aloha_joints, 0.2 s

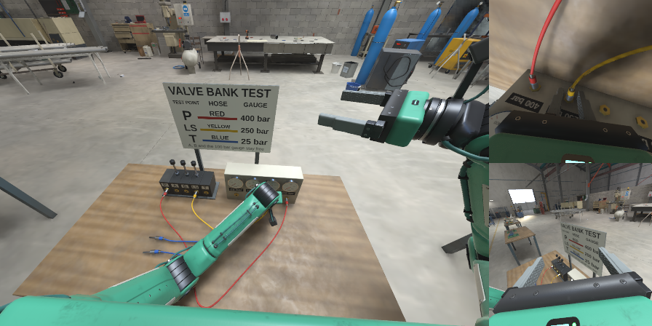R joints 47 50 -7 141 -102 62 16, 462 -168 564, 62 78 -13, 79 -61 8, 110. L joints 24 -3 -46 94 1 -86 49, 578 -90 59, 49 -17 -86, 3 98 -18, 28. Torso joints 679. Base. Camera 137 2 706, 73 4 -68, 5 -100 0
[0.427, -0.058, -0.800, 1.641, 0.017, -1.493, 0.853, 0.26, 0.814, 0.879, -0.115, 2.458, -1.772, 1.080, 0.284, 1.00, 0.679, 0.000, 0.000, 0.000]

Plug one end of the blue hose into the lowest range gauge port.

[0.425, -0.055, -0.806, 1.737, -0.005, -1.600, 0.896, 0.26, 0.816, 0.879, -0.115, 2.458, -1.772, 1.080, 0.286, 1.00, 0.679, 0.000, 0.000, 0.000]
